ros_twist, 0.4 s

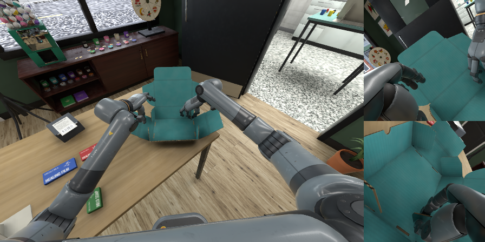R 641 -123 57, 12 -15 -98, 10 99 -14, 21, tips 26 47 120, 25 63 126, 6 107 124, -15 74 121. L 594 110 175, 28 -20 -94, -89 31 -33, 96, tips 17 13 122, 29 -106 123, 6 -107 124, -18 -107 121. Base. Head -6 50. Camera 126 -8 641, 63 -6 -77, -10 -100 0

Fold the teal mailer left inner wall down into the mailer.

right_twist: {linear: {x: -0.025, y: 0.007, z: -0.020}, angular: {x: -0.03, y: 0.00, z: -0.04}}
right_gripper: {position: 0.005}
right_thumb: {thumb_x: -0.003, thumb_y: 0.020, thumb_z: -0.008}
right_index: {index_x: 0.000, index_y: 0.000, index_z: 0.000}
right_middle: {middle_x: 0.000, middle_y: 0.000, middle_z: 0.000}
right_ring: {ring_x: 0.000, ring_y: 0.000, ring_z: 0.000}
left_twist: {linear: {x: -0.085, y: 0.188, z: 0.013}, angular: {x: -0.35, y: -0.13, z: 0.22}}
left_gripper: {position: 0.096}
left_thumb: {thumb_x: 0.000, thumb_y: 0.000, thumb_z: 0.000}
left_index: {index_x: 0.000, index_y: 0.000, index_z: 0.000}
left_middle: {middle_x: 0.000, middle_y: 0.000, middle_z: 0.000}
left_ring: {ring_x: 0.000, ring_y: 0.000, ring_z: 0.000}
cmd_vel: {linear: {x: 0.000, y: 0.000}, angular: {z: 0.000}}
head: {pan: 0.00, tilt: 0.00}
